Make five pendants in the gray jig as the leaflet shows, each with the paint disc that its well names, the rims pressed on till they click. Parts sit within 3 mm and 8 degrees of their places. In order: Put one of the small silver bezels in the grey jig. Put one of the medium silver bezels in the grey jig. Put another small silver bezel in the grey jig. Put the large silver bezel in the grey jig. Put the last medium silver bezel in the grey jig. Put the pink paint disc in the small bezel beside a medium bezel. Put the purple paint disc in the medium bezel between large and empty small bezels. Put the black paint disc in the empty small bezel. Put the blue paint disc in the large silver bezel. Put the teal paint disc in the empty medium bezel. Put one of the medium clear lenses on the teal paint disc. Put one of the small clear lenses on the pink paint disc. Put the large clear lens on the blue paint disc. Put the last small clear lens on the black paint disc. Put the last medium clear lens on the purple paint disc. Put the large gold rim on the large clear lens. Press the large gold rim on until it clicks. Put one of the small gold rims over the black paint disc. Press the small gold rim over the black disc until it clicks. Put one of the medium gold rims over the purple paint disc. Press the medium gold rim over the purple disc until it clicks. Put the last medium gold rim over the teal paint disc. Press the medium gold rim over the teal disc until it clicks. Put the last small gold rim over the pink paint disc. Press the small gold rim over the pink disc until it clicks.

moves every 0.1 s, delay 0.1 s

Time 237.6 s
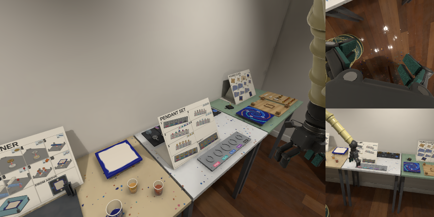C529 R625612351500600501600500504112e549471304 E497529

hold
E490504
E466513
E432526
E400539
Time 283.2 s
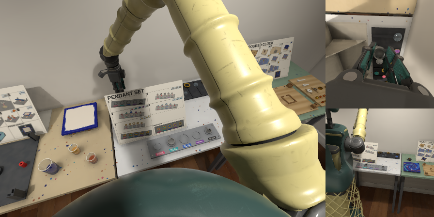C551 R438654415499600501504499600030e505516359 E484551

R514447492500531500500
R517449488500531500500
R520451483499531500500e509457469
R523459475499530499500e508459466
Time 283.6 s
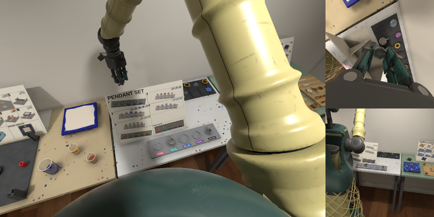C551 R445632411499600501548499588030e507497347 E484551

R526467467499530499500
R528481459500531499500
R529492455500531500500
R529504454499530500500
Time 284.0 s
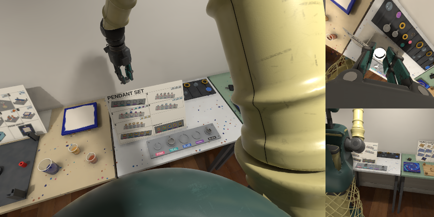C551 R456620397500600501581500558030e509479331 E484551

R528513456499530500500
R527524459499531500500
R525531462500531499500
R522536466500530499500
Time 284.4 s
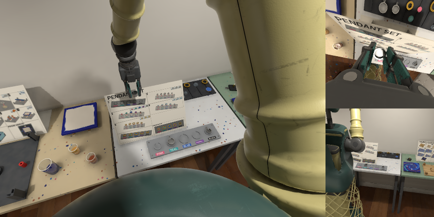C551 R467627378499600501599501516030e505472318 E484551

R521540470500530500500e484511505
R520544474500530500500e489516516
R520545477500530500500e486521520
R518547479500530500500e483525522
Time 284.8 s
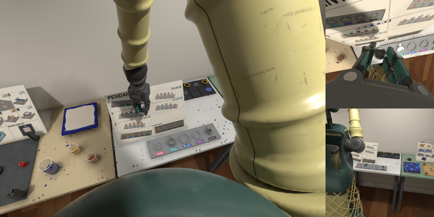C551 R476645366500600501596500472030e497476319 E484551

R516548479500530500500e485529525
R516549480500530500500e488533528
R516547482501529501500
R517547482501529501500
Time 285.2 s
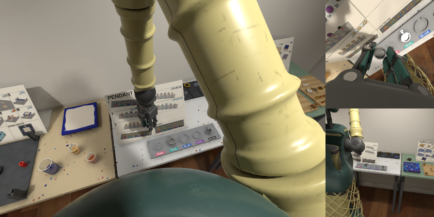C551 R484669356500600501570501429030e491492334 E484551

R516547481500530500500
R514541483500530500500
R512534484500528500500
R509523488500518500500
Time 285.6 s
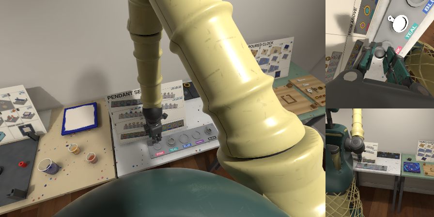C551 R491687349500600501533501406030e495508350 E484551

R506514492500508501500
R502506496
hold
hold
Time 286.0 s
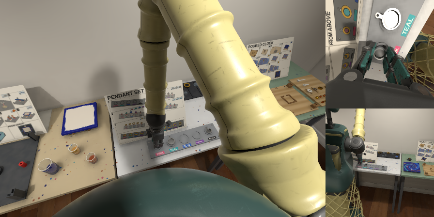C551 R492691347499600501526501403030e499513354 E484551

hold
hold
hold
hold
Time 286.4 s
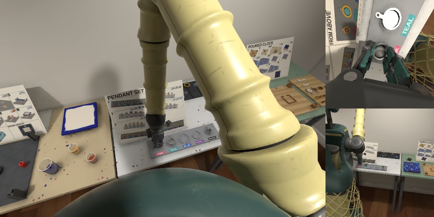C551 R492691347499600501526501403030e499513354 E484551

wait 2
R502502498
R503504496e506506507
R502506497e506507508
R500507500
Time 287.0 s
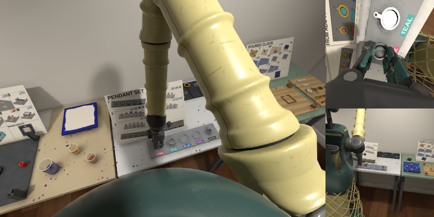C551 R493693346499600501526501404030e501515356 E484551

R500506500
R500505499
R500505499
R500505500
